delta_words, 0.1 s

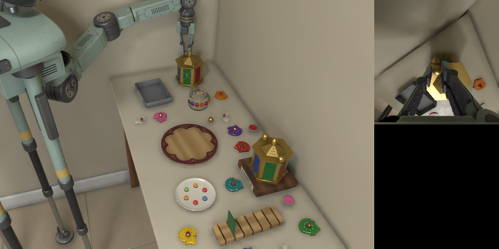R 11 860 1524, 0 100 -1, 96 0 -26, 19. Base. Camera 1775, 1 66 75, 100 -2 0

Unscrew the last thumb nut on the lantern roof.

R right 1 up 1 tipaway 1 ccw 30 close 9 B500500500
